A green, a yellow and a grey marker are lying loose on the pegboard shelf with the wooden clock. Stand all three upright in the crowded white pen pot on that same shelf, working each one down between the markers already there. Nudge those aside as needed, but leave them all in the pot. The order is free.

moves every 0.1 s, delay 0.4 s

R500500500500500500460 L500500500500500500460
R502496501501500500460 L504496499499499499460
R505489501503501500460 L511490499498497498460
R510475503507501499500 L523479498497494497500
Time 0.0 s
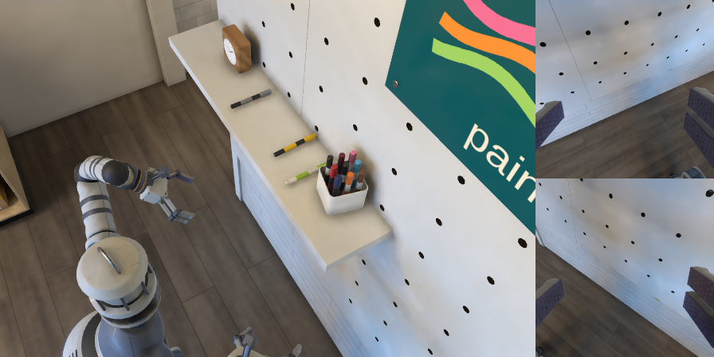C554 R501798346548558565586480454120e481808258 L443798448579561503506498400120e361809479

R516461504511502498500 L535467496495491495460
R521450506514502498460 L544459494493489494467
R523444506516503497460 L549455494492488492500
R524441506517503497460 L551453494492487491500
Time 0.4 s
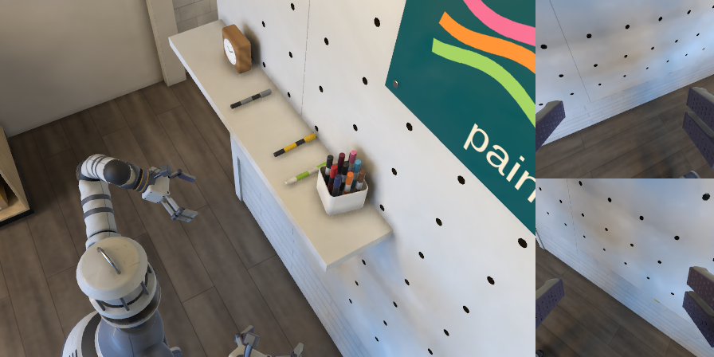C554 R503793347549556567586482452105e482807259 L448793448580559505510495401103e366805480

R524440506517504497460 L552454495492487491500
R524442506517504497465 L554455496493487491500
R523445506517503496500 L556458499493487491500
R518455505514503497500 L556462501493488491500
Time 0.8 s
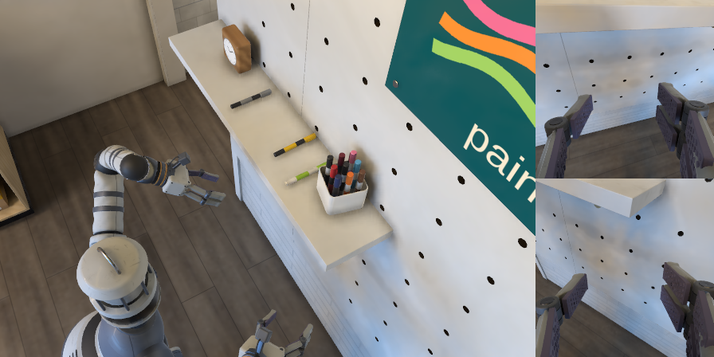C554 R511771349553540575584489447071e485801263 L467776445583554512525483405070e385790476

R513469503510502498500 L556467503494489492500e541482471
R507482501506502498500e504498506 L547475504496491493500
Re503501503 L535483503497493494500
L519490502
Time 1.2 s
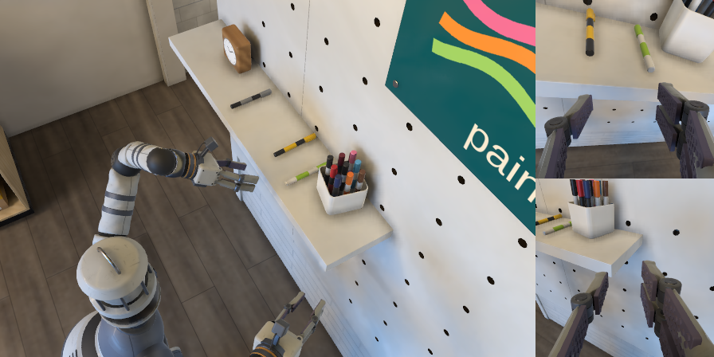C554 R520750351556523579582498442036e488794269 L489759444585548521539470413070e402777465

L507494501
hold
R500500501
hold
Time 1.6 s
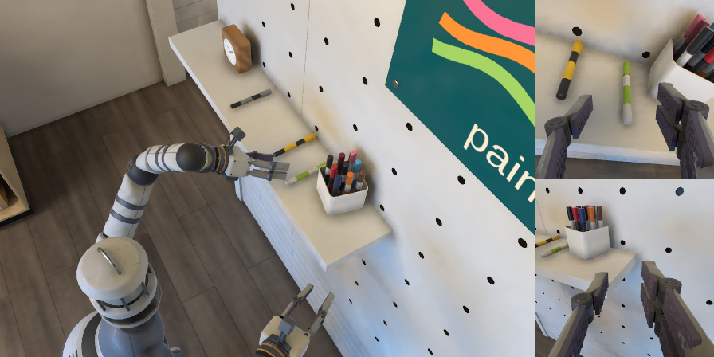C554 R522746351558518579581500441036e489793271 L504752445585545527545463419070e414773456

L500501500500500500460
L502504500499501501460
L505508499497502503460
L509515499495503507500
